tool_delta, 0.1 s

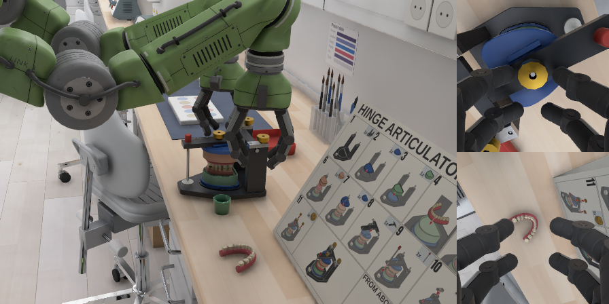R 65 364 806, 0 100 0, 100 0 -8, 31, tips 18 -24 146, 18 23 147, -18 23 147, -18 -23 147. L 0 409 1041, -1 100 0, -98 -1 22, 32, tips 18 24 147, 18 -24 147, -18 -16 144, -18 16 144. Base. Camera 1396, 2 41 91, 100 -4 0

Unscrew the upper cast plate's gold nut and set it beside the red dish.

R500500500t500500500i500500500m500500500r500500500 L503491499501500560500t500499500i500499500m500494502r500506502 B500500500
